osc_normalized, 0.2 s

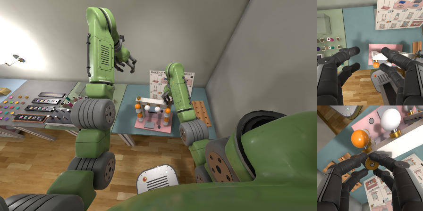R 507 -214 1082, 0 2 -100, 81 59 1, 2, tips 19 -12 147, 18 6 145, -18 13 148, -18 -12 147. L 647 11 1302, 31 -15 -94, -43 -90 0, 40, tips 19 28 146, 18 -27 146, -18 -28 146, -18 28 146. Base. Camera 97 -20 1670, 55 -16 -82, -27 -96 0

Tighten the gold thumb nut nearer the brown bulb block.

[-0.021, 0.011, -0.004, 0.000, 0.000, 0.000, 0.36, 0.000, 0.000, 0.000, 0.000, 0.017, 0.003, 0.000, 0.000, 0.000, 0.000, 0.000, 0.000, 0.000, 0.000, 0.000, 0.000, 0.000, 0.000, 0.37, 0.000, 0.000, 0.000, 0.000, 0.000, 0.000, 0.000, 0.000, 0.000, 0.000, 0.000, 0.000, 0.000, 0.000, 0.000]
